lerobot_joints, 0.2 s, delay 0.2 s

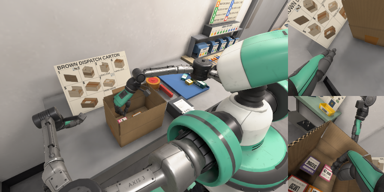R joints 97 -4 -90 70 96 -57 -18, 456 230 101, 0 -7 -100, 2 100 -7, 0, tips 16 43 123, 25 49 125, 8 49 124, -10 43 56, -22 42 51. L joints 26 94 -23 93 102 -60 -24, 461 499 83, -21 10 -97, -90 37 23, 30, tips 55 -104 74, 27 -144 97, 5 -153 102, -17 -145 97, -39 -123 85. Torso joints 194. Base. Camera -10 469 692, 59 -46 -66, -56 -82 7
{"right_j1.pos": 96.9, "right_j2.pos": -4.4, "right_j3.pos": -89.6, "right_j4.pos": 69.9, "right_j5.pos": 95.8, "right_j6.pos": -57.3, "right_j7.pos": -17.6, "right_grip.pos": 0, "right_thumb_x.pos": 15.9, "right_thumb_y.pos": 43.2, "right_thumb_z.pos": 123.4, "right_index_x.pos": 24.7, "right_index_y.pos": 48.8, "right_index_z.pos": 125.1, "right_middle_x.pos": 7.6, "right_middle_y.pos": 48.9, "right_middle_z.pos": 124.5, "right_ring_x.pos": -9.7, "right_ring_y.pos": 43.3, "right_ring_z.pos": 55.8, "right_little_x.pos": -21.8, "right_little_y.pos": 41.8, "right_little_z.pos": 50.9, "left_j1.pos": 25.7, "left_j2.pos": 93.5, "left_j3.pos": -22.7, "left_j4.pos": 93.3, "left_j5.pos": 101.6, "left_j6.pos": -60.0, "left_j7.pos": -23.8, "left_grip.pos": 31, "left_thumb_x.pos": 55.2, "left_thumb_y.pos": -103.7, "left_thumb_z.pos": 74.3, "left_index_x.pos": 26.8, "left_index_y.pos": -143.7, "left_index_z.pos": 96.5, "left_middle_x.pos": 4.5, "left_middle_y.pos": -153.3, "left_middle_z.pos": 102.3, "left_ring_x.pos": -17.4, "left_ring_y.pos": -145.1, "left_ring_z.pos": 97.1, "left_little_x.pos": -39.5, "left_little_y.pos": -123.0, "left_little_z.pos": 84.9, "t1.pos": 194.3, "forward.pos": 0.0, "left.pos": 0.0, "turn_left.pos": 0.0}

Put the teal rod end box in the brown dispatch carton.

{"right_j1.pos": 110.2, "right_j2.pos": -3.0, "right_j3.pos": -85.0, "right_j4.pos": 68.9, "right_j5.pos": 106.9, "right_j6.pos": -65.8, "right_j7.pos": -16.8, "right_grip.pos": 0, "right_thumb_x.pos": 16.4, "right_thumb_y.pos": 53.7, "right_thumb_z.pos": 118.5, "right_index_x.pos": 22.2, "right_index_y.pos": 45.8, "right_index_z.pos": 123.1, "right_middle_x.pos": 6.1, "right_middle_y.pos": 45.9, "right_middle_z.pos": 122.0, "right_ring_x.pos": -9.8, "right_ring_y.pos": 42.9, "right_ring_z.pos": 56.7, "right_little_x.pos": -21.4, "right_little_y.pos": 41.8, "right_little_z.pos": 50.9, "left_j1.pos": 25.6, "left_j2.pos": 93.6, "left_j3.pos": -22.7, "left_j4.pos": 93.4, "left_j5.pos": 101.6, "left_j6.pos": -60.0, "left_j7.pos": -23.7, "left_grip.pos": 31, "left_thumb_x.pos": 54.9, "left_thumb_y.pos": -103.5, "left_thumb_z.pos": 74.8, "left_index_x.pos": 26.8, "left_index_y.pos": -142.8, "left_index_z.pos": 97.4, "left_middle_x.pos": 4.5, "left_middle_y.pos": -153.3, "left_middle_z.pos": 102.3, "left_ring_x.pos": -17.4, "left_ring_y.pos": -145.5, "left_ring_z.pos": 96.8, "left_little_x.pos": -39.9, "left_little_y.pos": -122.8, "left_little_z.pos": 85.3, "t1.pos": 194.4, "forward.pos": 0.0, "left.pos": -0.2, "turn_left.pos": 0.0}
